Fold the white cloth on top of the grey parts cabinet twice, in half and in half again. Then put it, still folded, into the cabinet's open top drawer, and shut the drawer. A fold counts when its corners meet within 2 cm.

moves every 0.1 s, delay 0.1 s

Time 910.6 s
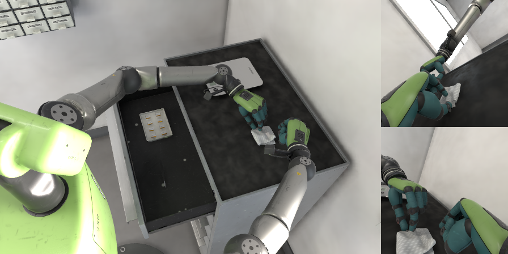C554 R581712398484575564537444574000t521544580i517548624m506543574r490540566l478538560e533671283 L563716400539583460443555561006t515468624i516438625m506456574r490460566l479461560e449687429

R473509506
R480510503
R489510501
R495509500
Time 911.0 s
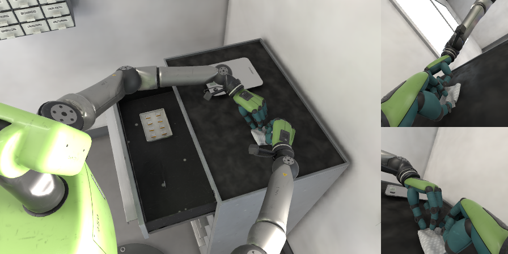C554 R572715399484575564537444574000t521544580i517548624m506543574r490540566l478538560e535673278 L563716400539583460443556560006t515469624i516438625m506456574r490460566l479461560e449687429

R498508500
R500506500
R500504500 Lt499509502
R500502500
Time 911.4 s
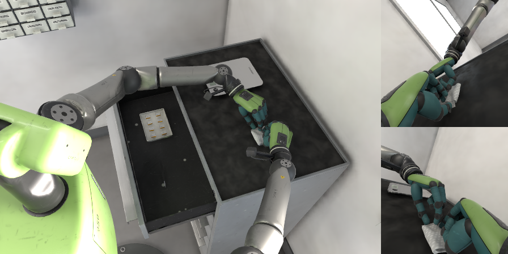C554 R571718399484575564537444574000t521544580i517548624m506543574r490540566l478538560e534675277 L563716400539583460443555560006t515469624i516438625m506456574r490460566l479461560e449687429

hold
Ri500499500
Lt499508501
Ri500498499 Lt500508501
R502501502
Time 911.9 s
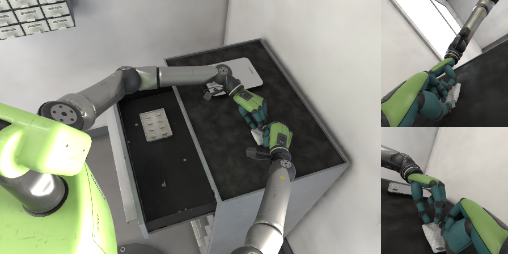C554 R571719399484575564537444574000t521544580i517548625m506543574r490540566l478538560e534676277 L563716400539583460443555561006t515469624i516438625m506456574r490460566l479461560e449687429

R504502502i500499500
R505501502
R505501502
R506501503
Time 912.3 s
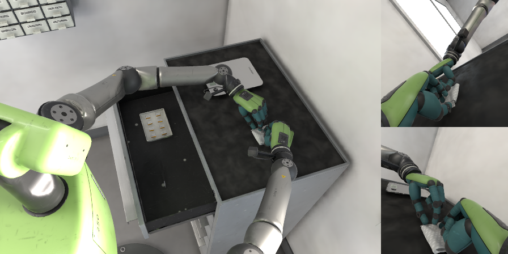C554 R572719400484575564537444574000t521544580i517547624m506543574r490540566l478538560e534676279 L563716400539583461443555561006t515469624i516438625m506456574r490460566l479461560e449687429

R506501503i500501500
R505501502i500502500
R505502501
Ri500499500 Lt500508502
